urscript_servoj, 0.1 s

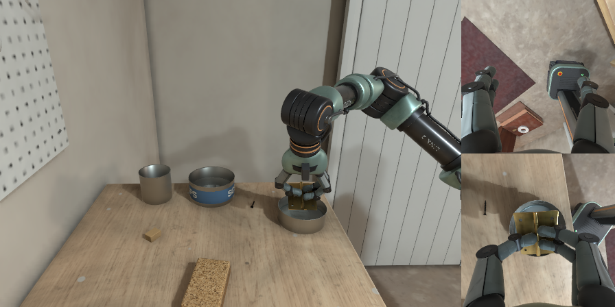R joints 2 125 94 -64 109 55, 335 -546 73, -33 -15 -93, -59 81 7, 1, tips 0 -11 130, 12 7 131, -12 8 131. L joints -5 143 116 -41 64 -73, 411 361 -4, 0 0 -100, 0 -100 0, 126, tips 0 75 145, 12 -74 147, -12 -74 147. Torso joints 425. Camera 900 -222 446, -66 -64 -39, -70 72 0
servoj([0.0343, 2.1735, 1.6368, -1.1133, 1.9096, 0.9604]) # right
rq_move(253) # right
set_thumb([0.000, -0.011, 0.130]) # right
set_index([0.012, 0.007, 0.131]) # right
set_middle([-0.012, 0.008, 0.131]) # right
servoj([-0.0882, 2.5002, 2.0292, -0.7211, 1.1239, -1.2728]) # left
rq_move(0) # left
set_thumb([0.000, 0.075, 0.145]) # left
set_index([0.012, -0.074, 0.147]) # left
set_middle([-0.012, -0.074, 0.147]) # left
set_torso([0.425])

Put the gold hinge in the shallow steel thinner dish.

servoj([0.0435, 2.1521, 1.6436, -1.1515, 1.9572, 0.9690]) # right
rq_move(255) # right
set_thumb([0.000, -0.004, 0.126]) # right
set_index([0.012, 0.003, 0.128]) # right
set_middle([-0.012, 0.002, 0.128]) # right
servoj([-0.0892, 2.5006, 2.0290, -0.7218, 1.1233, -1.2727]) # left
